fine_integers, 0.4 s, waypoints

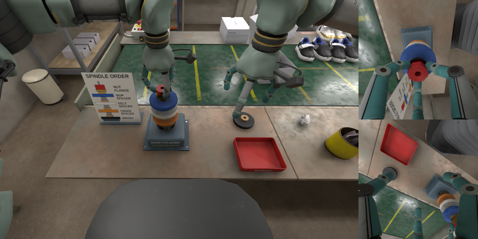R 431 -183 1081, 0 0 -100, -1 100 0, 114, tips 0 -65 146, 56 33 146, -56 33 146. L 509 55 1051, 0 0 -100, -91 -41 0, 37, tips 0 26 146, 24 -13 146, -22 -14 146. Base. Head 0 50. Camera 104 -1 1383, 64 0 -77, 0 -100 0
43148,-18272,108083,-130,31394,6,11419,0,-6537,14641,5623,3253,14644,-5622,3252,14643,50912,5494,105095,26351,-17105,18,3732,0,2625,14586,2412,-1281,14605,-2236,-1408,14559,0,0,0,-5,8733

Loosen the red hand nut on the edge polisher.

43122,-18263,108097,-130,31393,1,11422,0,-6506,14612,5614,3234,14625,-5614,3233,14625,50941,5522,105146,31326,-2445,-24,2052,0,-475,12786,-1600,800,11776,1464,892,11759,-8,-2,0,1,8708
